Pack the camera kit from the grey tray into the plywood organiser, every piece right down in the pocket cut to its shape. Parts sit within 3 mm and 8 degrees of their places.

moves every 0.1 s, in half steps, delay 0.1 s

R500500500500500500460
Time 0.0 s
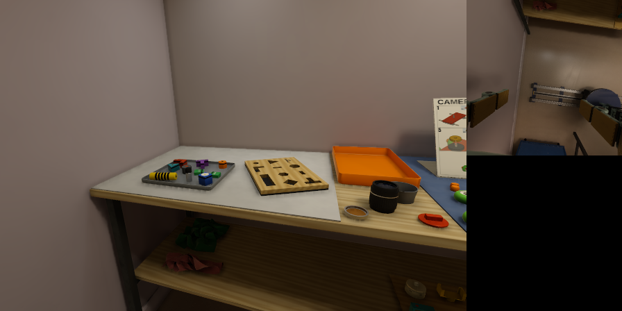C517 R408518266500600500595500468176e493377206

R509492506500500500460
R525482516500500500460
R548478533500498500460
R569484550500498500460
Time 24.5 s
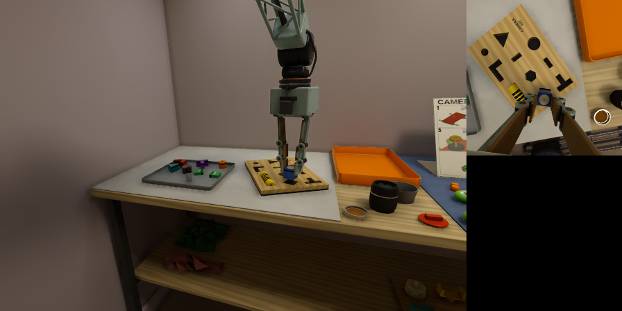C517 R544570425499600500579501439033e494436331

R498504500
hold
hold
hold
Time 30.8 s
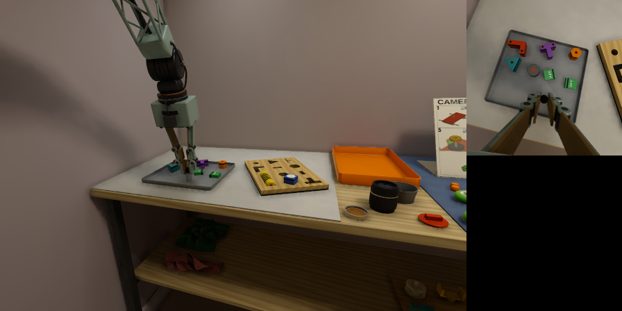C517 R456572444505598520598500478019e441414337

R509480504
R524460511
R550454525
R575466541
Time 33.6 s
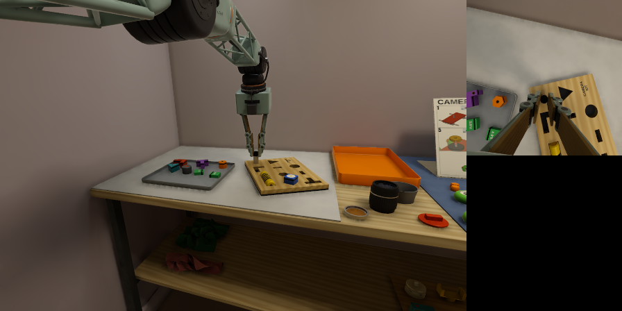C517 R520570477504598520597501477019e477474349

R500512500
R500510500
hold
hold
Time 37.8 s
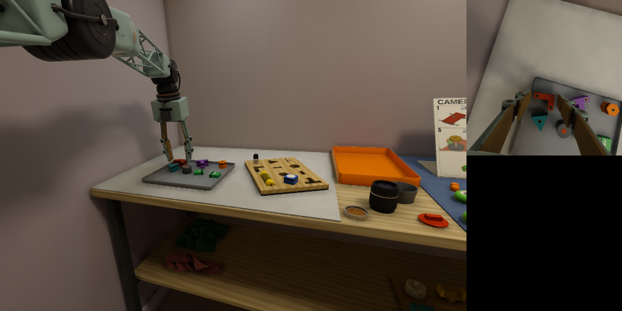C517 R438576488502599515598501480073e431478359

hold
hold
R500500500500500500480
hold
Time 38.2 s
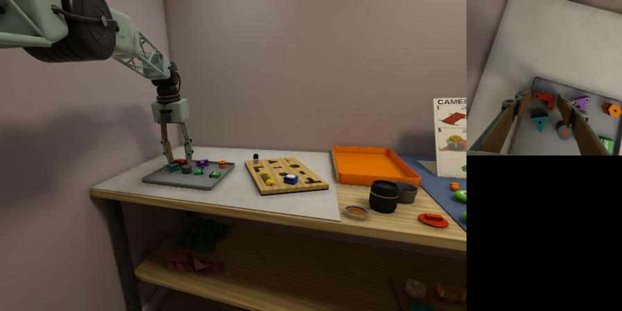C517 R438576488502599515598501480073e431478359

hold
hold
hold
hold
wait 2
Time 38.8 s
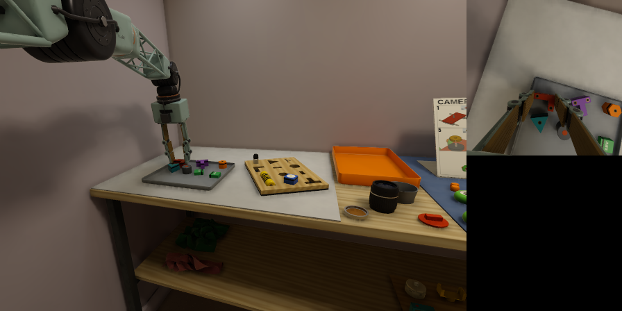C517 R438576488502599515598501480056e431478359

R500500502500500500493
hold
R500500500
hold
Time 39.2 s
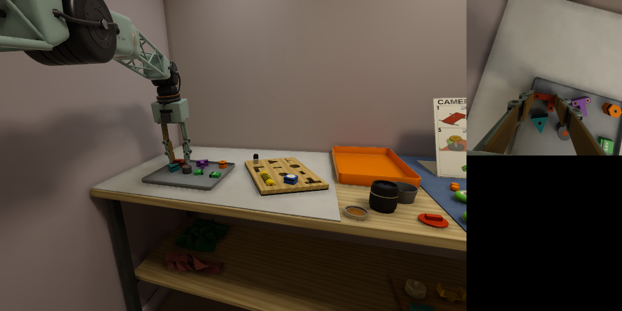C517 R438576488502599515598501480056e431479359

hold
R500476500
R502454498500498500500
R518446492498486500500
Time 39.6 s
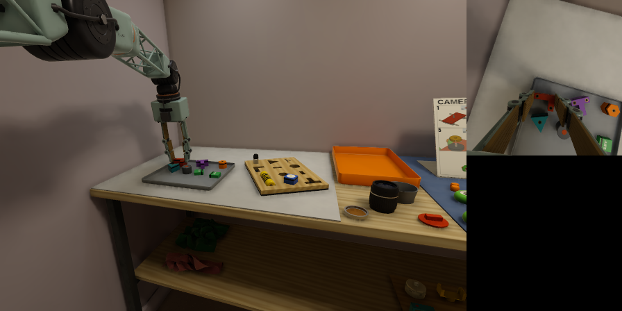C517 R438571488502599515598501481056e431475358

R536462487497472497500
R551480480496466499500
R556486477498464500500
R560492478498462500500
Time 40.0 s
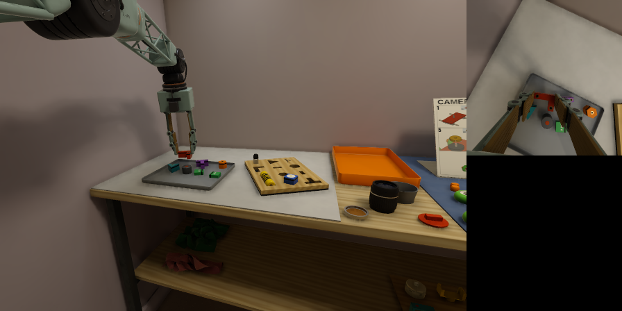C517 R448566484500599514600499505056e438466356

R560494478497462497500
R560496476497462497500
R560500476498462498500
R560498478498462498500
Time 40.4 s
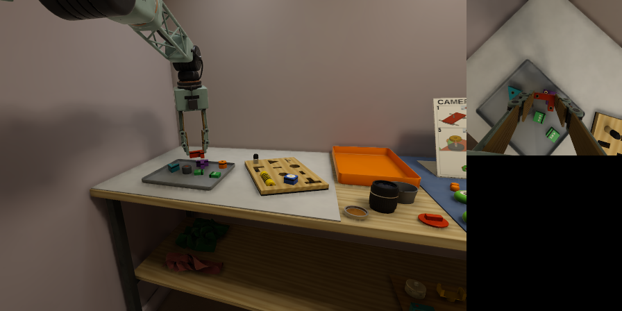C517 R462565479498599512594498535056e446460354

R560498478498462498500
R560500478498462498500
R560502478498464500500
R560500478498464500500
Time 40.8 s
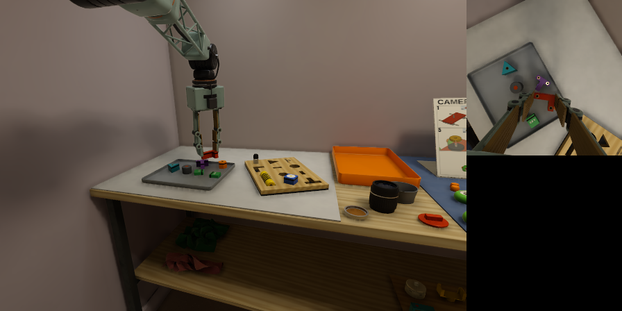C517 R473565475496599511582497558056e453458353

R560500478498462498500
R560498478498462498500
R560500478498464498500
R560502476500464500500
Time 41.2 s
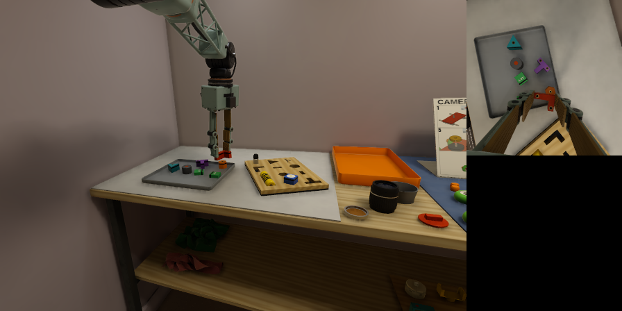C517 R488565470494599508559497581056e464459350

R560500478500462500500
R560502478500462500500
R558504478500462500500
R560502478502462500500
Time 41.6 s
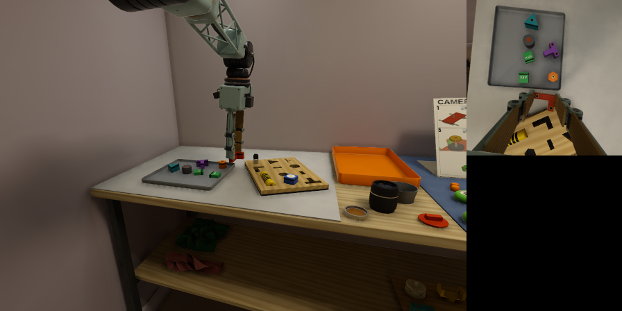C517 R501565465491599507533497594056e472462348

R562504479502462500500
R558508480502464500500
R555512481502464500500
R547516484500468500500
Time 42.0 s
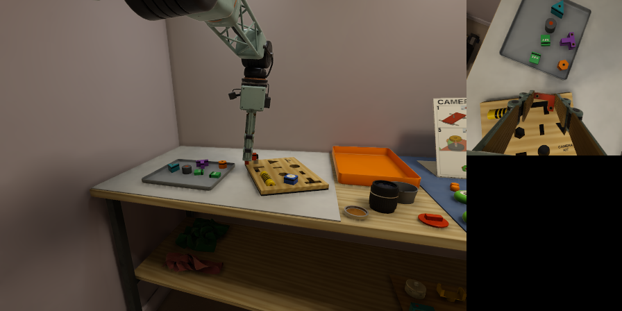C517 R514567460489599505504495600056e481467346

R537518488500476500500
R521518490500482500500
R509514496500488500500
R502510498500494498500
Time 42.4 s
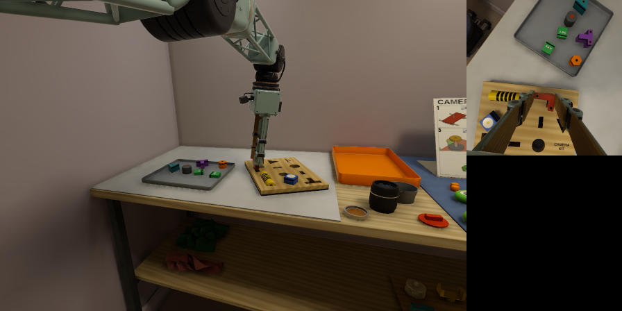C517 R519570458487599504490495599056e485473346

hold
R500496500
hold
hold
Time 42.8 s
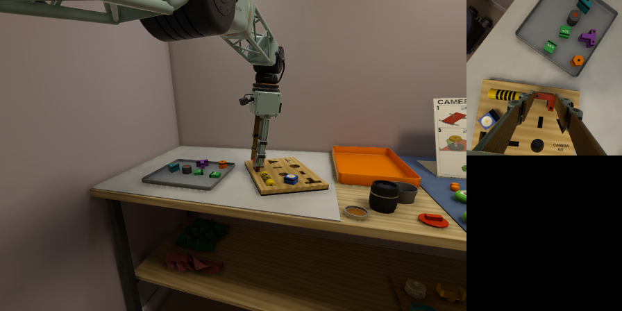C517 R520571458488599504488495599056e485473346

R500502500
R502506500
R502510500
R500512500
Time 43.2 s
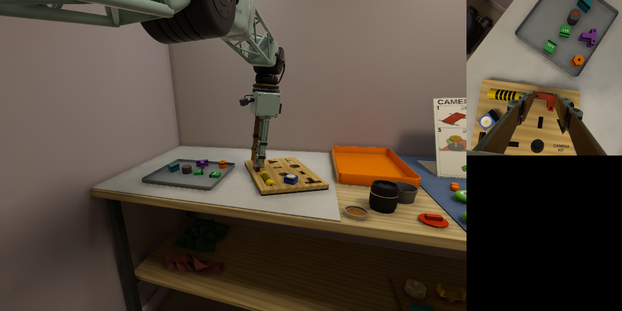C517 R520572458488599504488495599056e485474346

R500512500
R500510500
R500510500
R500510500
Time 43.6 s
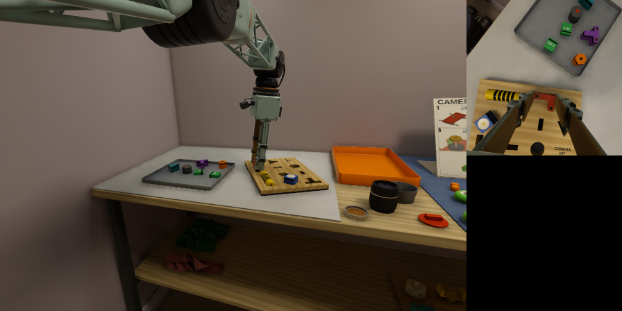C517 R520574458488599504488495599056e485475346

R500508502
hold
hold
R500500500500500500510
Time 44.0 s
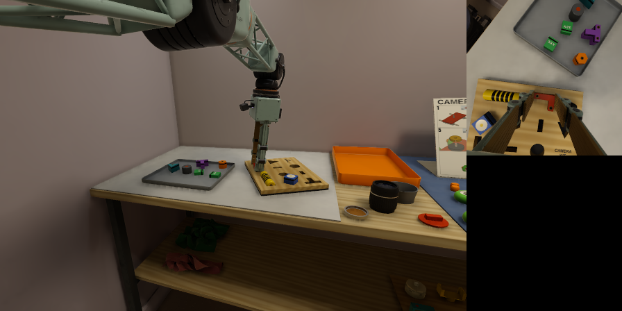C517 R520575458488599504488495599056e485477346

R500500500500500500507
hold
hold
hold
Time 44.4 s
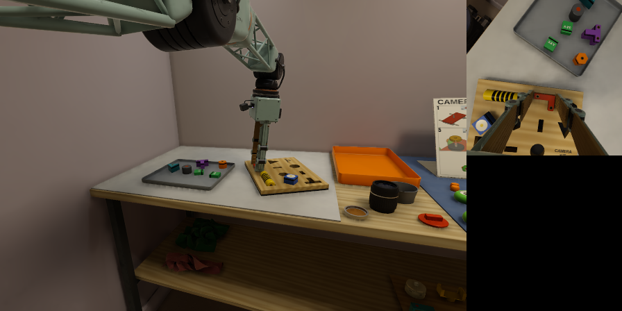C517 R520575458488599504488495599063e485477346

hold
R498480500
R489460502501500504485
R456458503500502510500
R425476504496502518500
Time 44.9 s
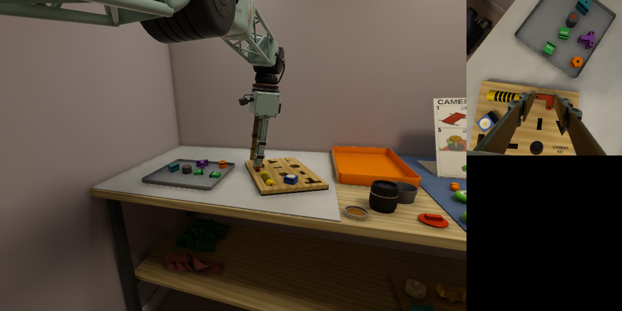C517 R516569458485599505489494599048e484472346

R403488505495502521500
R398494507497502524500
R394498506497502524500
R398504507496502526500
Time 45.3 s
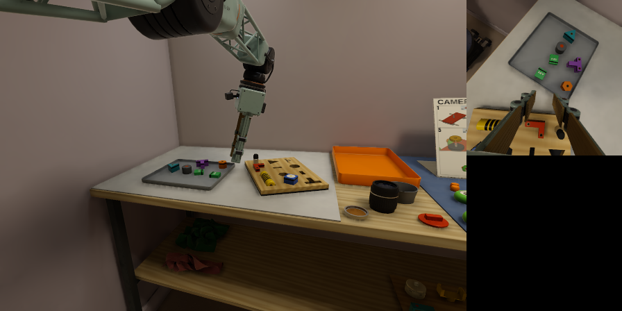C517 R494567460470595503492495600048e479472348

R398506507496502526500
R405512506497502524500
R420518503497502522500
R438524503498502518500
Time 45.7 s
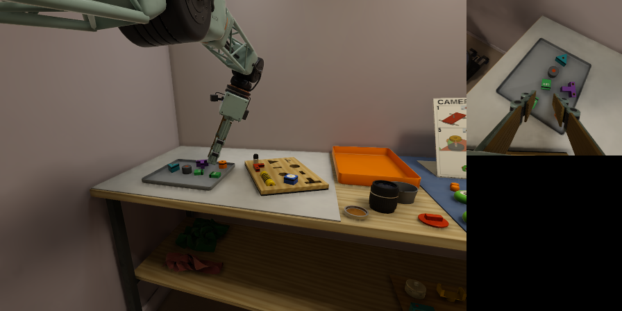C517 R474569462456590501494496600048e474475350

R463526502499500514500
R482520500500500510500
R494512499
hold
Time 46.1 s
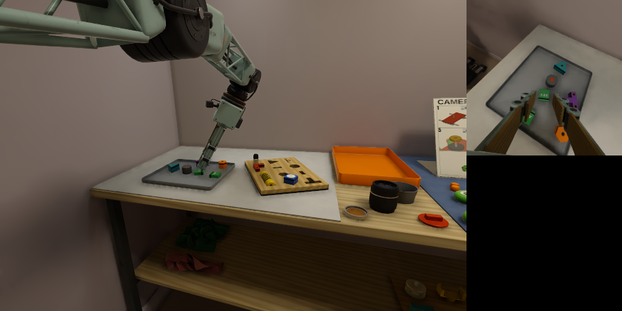C517 R469574462450587501495496600048e474480351

R500500502500500502500
hold
hold
R498514500
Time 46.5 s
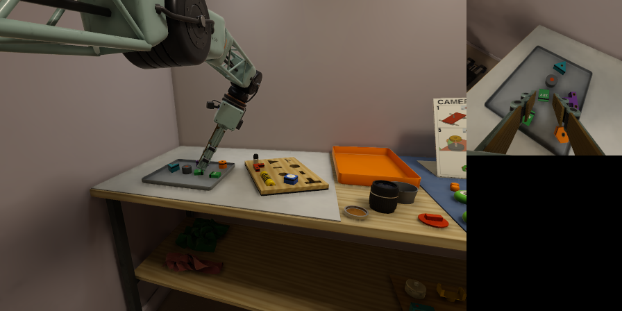C517 R469573462450586501495496600048e474483351

R500530502
R500532502
R500520500
hold
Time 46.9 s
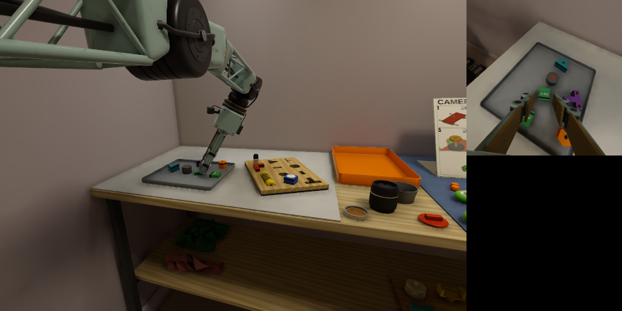C517 R469579463450586501495496600048e474488351

hold
R500500500
R500500500500500500479
hold
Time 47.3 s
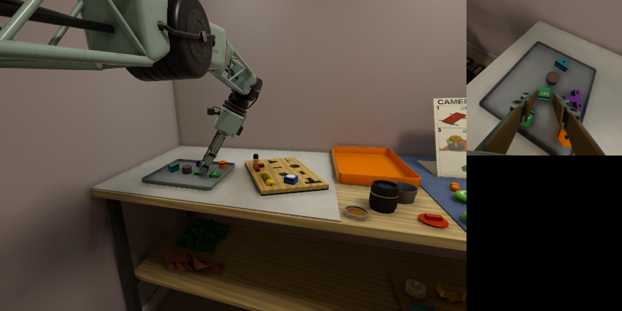C517 R469579463449586501495496600048e474488351

hold
hold
hold
hold
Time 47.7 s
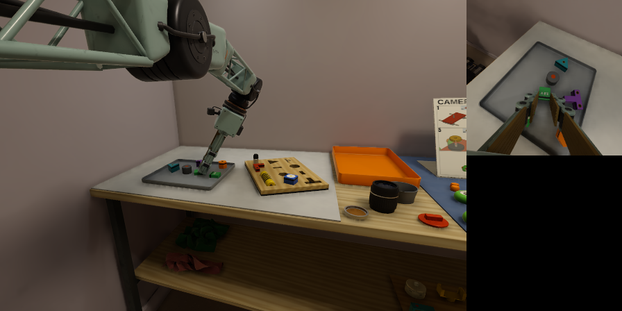C517 R469579463449586501495496600031e474488351

R500500500500500500494
hold
hold
R500482500502500492500
R504462499501500484500
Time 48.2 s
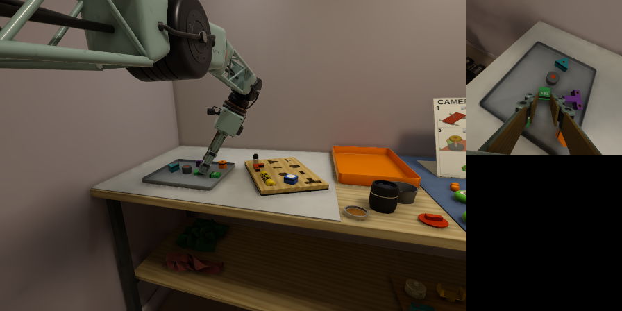C517 R469579463450586501495496600031e474484351

R515442495502500472500
R528438494503500466500
R548440488503500460500
R564452487503500458500
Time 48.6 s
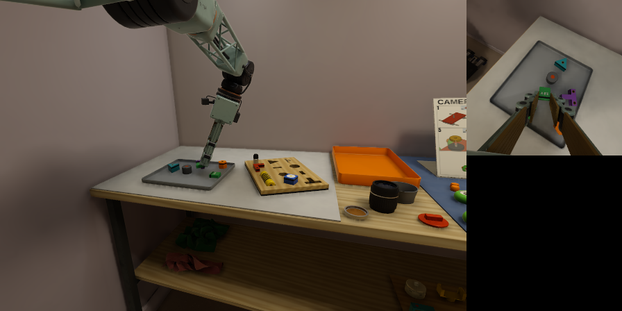C517 R472569462463593503495495600031e470463350

R570468487501498457500
R575480484501498457500
R577492484501500457500
R579496484503500458500
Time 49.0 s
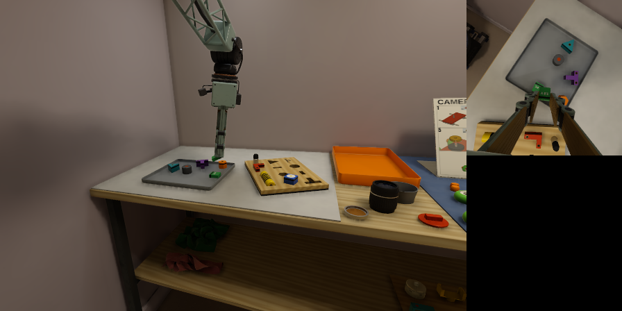C517 R488561458494600505492495600031e463441345

R579498484503500458500
R577500484501500457500
R577500484501500457500
R579502484503500456500
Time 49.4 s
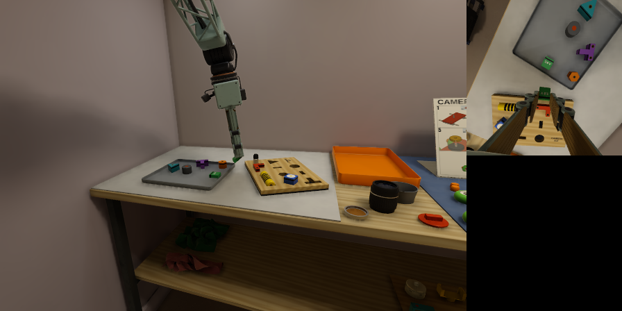C517 R506561454521597507491495599031e460433343

R579502484503500458500
R579502486503500458500
R579502484501500457500
R579504484501500457500
